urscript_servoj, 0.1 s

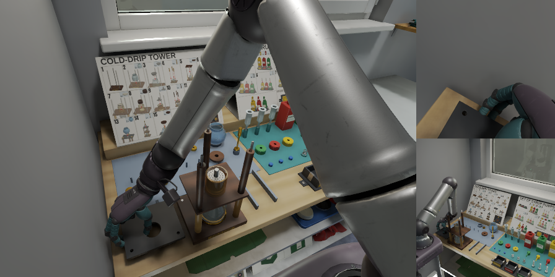R joints -3 59 18 101 51 31 -120, 416 251 833, -17 3 -98, 1 100 2, 45, tips 15 17 124, 24 76 125, 7 76 125, -10 41 58, -20 38 54. Torso joints 749. Base. Camera 93 226 1383, 69 -36 -63, -41 -91 6
servoj([-0.0559, 1.0242, 0.3203, 1.7653, 0.8933, 0.5485, -2.0959])
rq_move(136)
set_thumb([0.015, 0.017, 0.124])
set_index([0.024, 0.076, 0.125])
set_middle([0.007, 0.076, 0.125])
set_ring([-0.010, 0.041, 0.058])
set_little([-0.020, 0.038, 0.054])
set_torso([0.749])
set_base([0.000, 0.000, 0.0000])

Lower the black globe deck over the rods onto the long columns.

servoj([-0.0778, 0.9065, 0.2943, 1.8046, 0.8872, 0.6101, -2.0304])
rq_move(176)
set_thumb([0.018, 0.049, 0.115])
set_index([0.022, 0.059, 0.121])
set_middle([0.006, 0.060, 0.120])
set_ring([-0.010, 0.041, 0.057])
